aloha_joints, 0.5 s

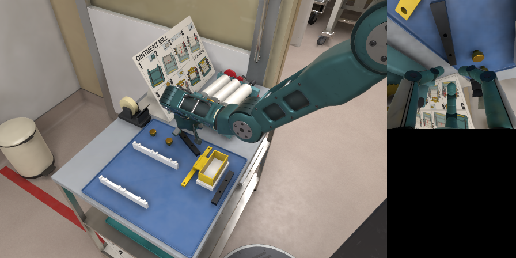R joints -29 27 56 -33 -95 -21, 551 156 74, 50 0 -87, 43 87 25, 35, tips 0 -26 153, 22 13 152, -23 13 152. Torso joints 829. Base. Camera -151 412 825, 64 -27 -72, -39 -92 0
[-0.514, 0.477, 0.978, -0.571, -1.659, -0.366, 0.24, 0.000, -0.026, 0.153, 0.022, 0.013, 0.152, -0.023, 0.013, 0.152, 0.829, 0.000, 0.000, 0.000]

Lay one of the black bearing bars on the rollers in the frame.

[-0.510, 0.555, 0.657, -0.570, -1.446, -0.236, 0.24, 0.000, -0.026, 0.152, 0.022, 0.013, 0.152, -0.023, 0.013, 0.152, 0.829, 0.000, 0.000, 0.000]
